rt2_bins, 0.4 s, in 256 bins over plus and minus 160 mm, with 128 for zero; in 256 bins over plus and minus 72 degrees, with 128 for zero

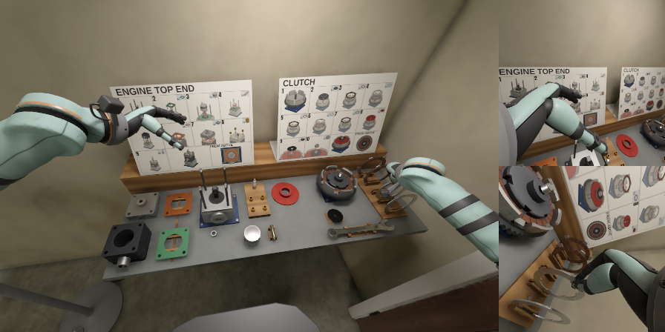R 444 -562 955, 0 -50 -87, 98 -15 8, 0, tips 13 35 105, 14 44 105, 5 37 58. L 479 87 1195, 6 -78 -63, -100 -4 -4, 81, tips 13 10 103, 18 -89 104, 3 -89 105. Base. Camera 105 -13 1447, 69 -11 -71, -14 -99 1

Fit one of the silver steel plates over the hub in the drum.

0 128 146 167 135 141 148 255 128 127 128 128 128 128 128 128 126 128 128 128 128 128 128 0 128 128 128 128 128 128 128 128 128 128 128 128
